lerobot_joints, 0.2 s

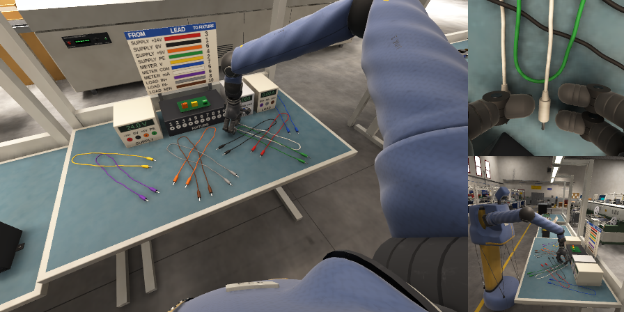R joints 107 29 -128 92 -59 5 13, 877 -223 14, 14 -5 -99, -74 65 -14, 21, tips 0 -23 159, 15 21 160, -15 21 160. Torso joints 681. Base. Head -15 48. Camera 134 -25 644, 64 -17 -75, -26 -97 0
{"j1.pos": 107.2, "j2.pos": 29.1, "j3.pos": -127.6, "j4.pos": 91.7, "j5.pos": -59.1, "j6.pos": 5.5, "j7.pos": 12.7, "grip.pos": 14, "thumb_x.pos": 0.0, "thumb_y.pos": -22.8, "thumb_z.pos": 158.6, "index_x.pos": 15.2, "index_y.pos": 21.1, "index_z.pos": 159.7, "middle_x.pos": -15.2, "middle_y.pos": 21.1, "middle_z.pos": 159.7, "t1.pos": 680.8, "forward.pos": 0.0, "left.pos": 0.0, "turn_left.pos": 0.0, "pan.pos": -14.9, "tilt.pos": 48.0}

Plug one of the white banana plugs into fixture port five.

{"j1.pos": 106.8, "j2.pos": 29.1, "j3.pos": -127.5, "j4.pos": 91.5, "j5.pos": -58.9, "j6.pos": 5.1, "j7.pos": 12.6, "grip.pos": 14, "thumb_x.pos": 0.0, "thumb_y.pos": -23.0, "thumb_z.pos": 158.7, "index_x.pos": 15.2, "index_y.pos": 21.3, "index_z.pos": 159.8, "middle_x.pos": -15.2, "middle_y.pos": 21.3, "middle_z.pos": 159.8, "t1.pos": 680.7, "forward.pos": -0.1, "left.pos": 0.2, "turn_left.pos": 0.0, "pan.pos": -14.9, "tilt.pos": 48.0}
